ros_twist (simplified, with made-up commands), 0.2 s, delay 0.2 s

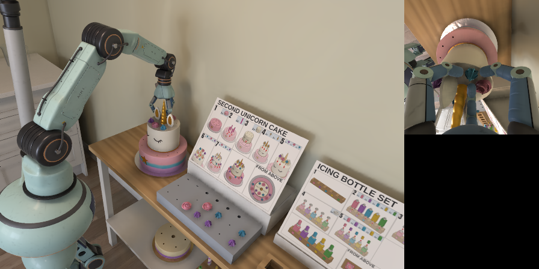R 479 247 174, -4 -11 -99, 88 -47 2, 34, tips 0 -25 132, 22 12 133, -21 12 132. Base. Camera 63 -872 845, 41 73 -54, 89 -44 8

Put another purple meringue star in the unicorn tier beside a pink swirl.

twist: {linear: {x: 0.011, y: 0.014, z: 0.256}, angular: {x: 0.00, y: 0.00, z: 0.00}}
gripper: {position: 0.036}
thumb: {thumb_x: 0.000, thumb_y: -0.005, thumb_z: 0.000}
index: {index_x: 0.004, index_y: 0.005, index_z: -0.001}
middle: {middle_x: -0.005, middle_y: 0.002, middle_z: 0.000}
cmd_vel: {linear: {x: 0.000, y: 0.000}, angular: {z: 0.00}}
